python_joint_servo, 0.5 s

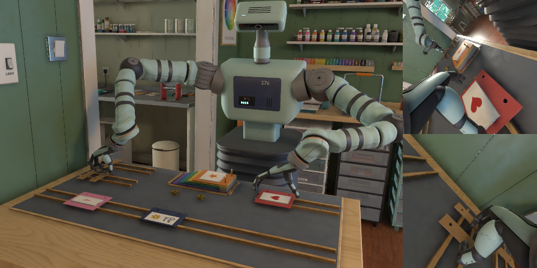R joints 92 71 -115 93 -140 90 -67, 500 -457 812, 0 -4 -100, 1 -100 4, 21, tips 13 16 91, 14 63 92, 5 37 62. L joints 45 63 -49 113 106 -62 -28, 423 158 816, 9 -3 -100, -1 100 -3, 81, tips 13 25 94, 18 -104 95, 3 -105 96. Torso joints 213. Base. Camera 1478 342 1267, -89 -37 -24, -39 92 2
right.servo_j([1.602, 1.241, -2.005, 1.617, -2.440, 1.580, -1.162])
right.gripper.move(0.021)
right.move_thumb(0.013, 0.016, 0.091)
right.move_index(0.014, 0.063, 0.092)
right.move_middle(0.005, 0.037, 0.062)
left.servo_j([0.779, 1.106, -0.851, 1.979, 1.850, -1.085, -0.496])
left.gripper.move(0.081)
left.move_thumb(0.013, 0.025, 0.094)
left.move_index(0.018, -0.104, 0.095)
left.move_middle(0.003, -0.105, 0.096)
torso.move(0.213)
base.move(0.000, 0.000, 0.000)

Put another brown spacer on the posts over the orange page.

right.servo_j([1.587, 1.235, -2.004, 1.611, -2.443, 1.568, -1.151])
right.move_thumb(0.013, 0.016, 0.090)
right.move_index(0.014, 0.063, 0.091)
left.servo_j([0.781, 1.105, -0.852, 1.982, 1.848, -1.085, -0.491])
left.move_thumb(0.012, 0.025, 0.094)
left.move_middle(0.004, -0.104, 0.097)
